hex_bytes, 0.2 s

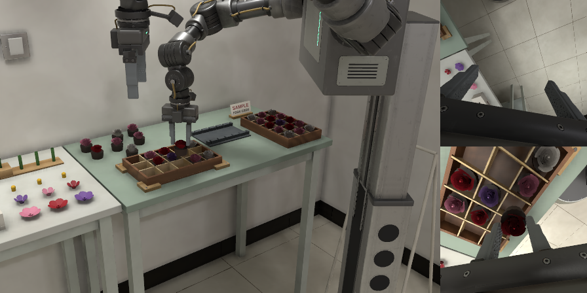R -124 619 1448, -1 100 -5, 99 0 -16, 40. L -170 285 967, 0 100 0, 2 0 -100, 110. Base. Camera 738, 0 40 92, 100 -1 0

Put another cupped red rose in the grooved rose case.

80D7FD89B7FE7FE7E2A81800800800800800800000800800800
